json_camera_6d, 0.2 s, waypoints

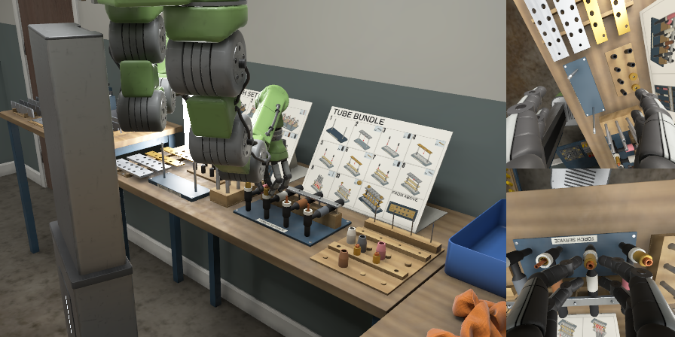R 52 55 1478, 1 94 35, -68 -26 69, 23, tips 19 -19 146, 18 20 147, -18 19 147, -18 -19 146. L -255 -159 1716, 0 93 36, 92 -14 37, 126, tips 18 74 147, 18 -74 147, -18 -74 147, -18 74 147. Base. Camera 1529, 0 -93 -35
{"right": {"position": [0.052, 0.055, 1.478], "rotation": [-0.731, 0.246, -0.636, -0.682, -0.255, 0.685], "gripper": 0.023, "thumb": [0.019, -0.019, 0.146], "index": [0.018, 0.020, 0.147], "middle": [-0.018, 0.019, 0.147], "ring": [-0.018, -0.019, 0.146]}, "left": {"position": [-0.255, -0.159, 1.716], "rotation": [-0.395, -0.326, 0.859, 0.919, -0.142, 0.369], "gripper": 0.126, "thumb": [0.018, 0.074, 0.147], "index": [0.018, -0.074, 0.147], "middle": [-0.018, -0.074, 0.147], "ring": [-0.018, 0.074, 0.147]}, "base": [0.000, 0.000, 0.000]}

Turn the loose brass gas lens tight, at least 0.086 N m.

{"right": {"position": [0.043, 0.053, 1.482], "rotation": [-0.269, 0.342, -0.901, -0.963, -0.090, 0.253], "gripper": 0.023, "thumb": [0.019, -0.020, 0.147], "index": [0.018, 0.020, 0.147], "middle": [-0.018, 0.019, 0.147], "ring": [-0.018, -0.019, 0.147]}, "left": {"position": [-0.256, -0.159, 1.717], "rotation": [-0.395, -0.326, 0.859, 0.919, -0.142, 0.369], "gripper": 0.126, "thumb": [0.018, 0.074, 0.147], "index": [0.018, -0.074, 0.147], "middle": [-0.018, -0.074, 0.147], "ring": [-0.018, 0.074, 0.147]}, "base": [0.000, 0.000, 0.000]}
